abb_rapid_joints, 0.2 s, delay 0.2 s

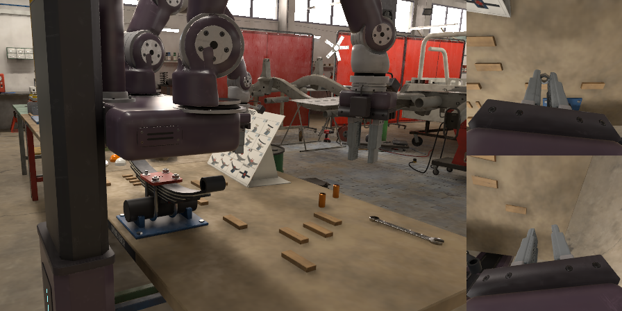R joints 23 5 36 112 1 26 136, 342 -302 270, 1 1 -100, 35 -94 0, 28. L joints 16 27 45 82 1 26 153, 431 292 171, 0 -1 -100, -19 -98 1, 16. Torso joints 863. Base. Camera -283 -830 425, 52 83 -20, 85 -52 2
T_ROB_R: MoveAbsJ [22.6,5.2,36.1,111.8,1.4,26.4,135.6], vmax, fine, tool0;
T_ROB_R: g_MoveTo 28.2;
T_ROB_L: MoveAbsJ [15.8,26.7,45.1,82.3,0.6,26.0,152.7], vmax, fine, tool0;
T_ROB_L: g_MoveTo 16.1;
Set_torso [862.5];
Set_base [0.0,0.0,0.0];

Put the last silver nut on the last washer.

T_ROB_R: MoveAbsJ [22.5,5.4,36.0,111.5,1.3,26.5,135.7], vmax, fine, tool0;
T_ROB_L: MoveAbsJ [15.7,27.0,45.0,82.0,0.6,26.1,152.8], vmax, fine, tool0;
T_ROB_L: g_MoveTo 0.0;
Set_base [-108.5,-13.4,-0.1];
